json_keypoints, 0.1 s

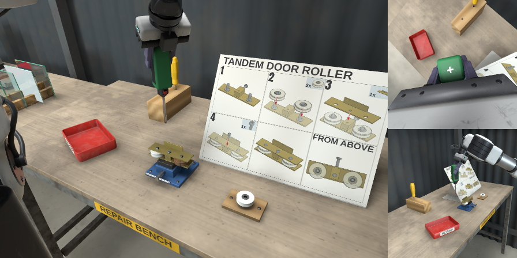R 690 -125 1131, 44 29 -85, 53 -85 -1, 42. Base. Camera 43 -295 1338, 84 12 -53, 11 -99 -4
{"arm": {"points": [636.9, -159.7, 1233.2, 673.1, -99.1, 1131.4, 706.0, -151.5, 1130.6]}, "base": [0.0, 0.0, 0.000]}

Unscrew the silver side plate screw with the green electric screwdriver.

{"arm": {"points": [580.9, -169.1, 1230.6, 624.5, -116.7, 1128.5, 647.4, -163.4, 1127.6]}, "base": [-0.2, 0.0, 0.000]}
